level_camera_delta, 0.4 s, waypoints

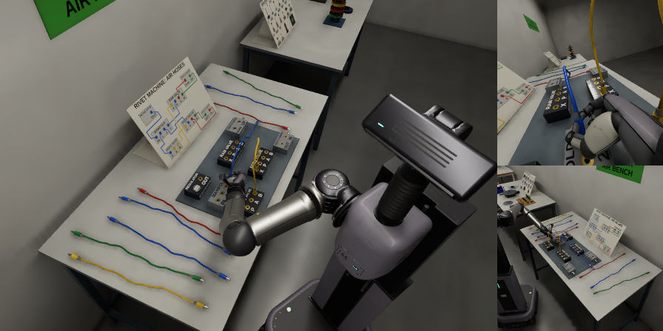R -36 1050 854, -58 47 66, 78 9 62, 1, tips 17 29 89, 16 47 91, 6 38 52, -8 36 47. Base. Camera 1118, 3 76 65, 100 -4 0

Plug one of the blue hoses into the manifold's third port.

R501486502500500500499t498511495i502487491m500500499r500501499 B500500500
